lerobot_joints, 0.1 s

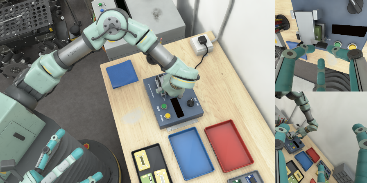R joints 85 24 -43 129 -130 66 -79, 399 89 1419, 29 95 -9, 95 -27 16, 142, tips 0 -82 147, 71 41 147, -71 41 147. L joints -51 134 17 82 -86 91 -32, 434 509 1056, -32 17 -93, 91 -23 -35, 32, tips 0 24 146, 21 -12 147, -21 -12 147. Torso joints 449. Camera 632 74 1962, -30 36 -88, 87 47 -11
{"right_j1.pos": 84.7, "right_j2.pos": 23.6, "right_j3.pos": -42.8, "right_j4.pos": 129.1, "right_j5.pos": -129.8, "right_j6.pos": 66.0, "right_j7.pos": -79.4, "right_grip.pos": 100, "right_thumb_x.pos": 0.0, "right_thumb_y.pos": -81.8, "right_thumb_z.pos": 146.7, "right_index_x.pos": 70.7, "right_index_y.pos": 40.8, "right_index_z.pos": 146.7, "right_middle_x.pos": -70.7, "right_middle_y.pos": 40.8, "right_middle_z.pos": 146.7, "left_j1.pos": -50.9, "left_j2.pos": 134.1, "left_j3.pos": 16.7, "left_j4.pos": 82.1, "left_j5.pos": -86.5, "left_j6.pos": 91.4, "left_j7.pos": -32.3, "left_grip.pos": 23, "left_thumb_x.pos": 0.0, "left_thumb_y.pos": 24.1, "left_thumb_z.pos": 146.2, "left_index_x.pos": 21.0, "left_index_y.pos": -12.1, "left_index_z.pos": 146.7, "left_middle_x.pos": -21.0, "left_middle_y.pos": -12.1, "left_middle_z.pos": 146.7, "t1.pos": 449.0}

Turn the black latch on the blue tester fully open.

{"right_j1.pos": 84.7, "right_j2.pos": 23.6, "right_j3.pos": -42.8, "right_j4.pos": 129.1, "right_j5.pos": -129.9, "right_j6.pos": 66.0, "right_j7.pos": -79.4, "right_grip.pos": 100, "right_thumb_x.pos": 0.0, "right_thumb_y.pos": -81.8, "right_thumb_z.pos": 146.7, "right_index_x.pos": 70.7, "right_index_y.pos": 40.8, "right_index_z.pos": 146.8, "right_middle_x.pos": -70.7, "right_middle_y.pos": 40.8, "right_middle_z.pos": 146.8, "left_j1.pos": -52.9, "left_j2.pos": 132.8, "left_j3.pos": 16.7, "left_j4.pos": 82.9, "left_j5.pos": -87.0, "left_j6.pos": 88.6, "left_j7.pos": -30.4, "left_grip.pos": 17, "left_thumb_x.pos": 0.0, "left_thumb_y.pos": 21.2, "left_thumb_z.pos": 145.7, "left_index_x.pos": 17.1, "left_index_y.pos": -9.7, "left_index_z.pos": 145.7, "left_middle_x.pos": -17.1, "left_middle_y.pos": -9.7, "left_middle_z.pos": 145.7, "t1.pos": 449.0}
